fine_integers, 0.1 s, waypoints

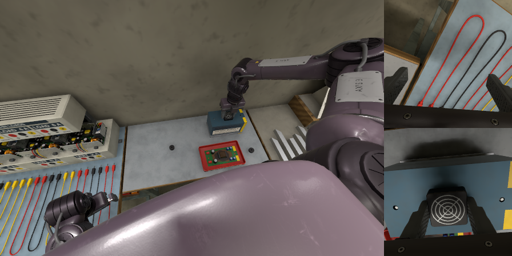R 470 -394 132, 0 0 -100, -24 -97 0, 50. L 278 289 132, 10 16 -98, -18 97 13, 110. Base. Camera 118 -29 749, 49 -21 -85, -39 -92 0
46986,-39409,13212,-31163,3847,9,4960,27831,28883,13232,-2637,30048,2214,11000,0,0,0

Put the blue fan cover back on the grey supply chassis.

46986,-39409,12412,-31169,3853,15,3810,27830,28921,13211,-2641,30047,2190,11000,-62,-42,-5
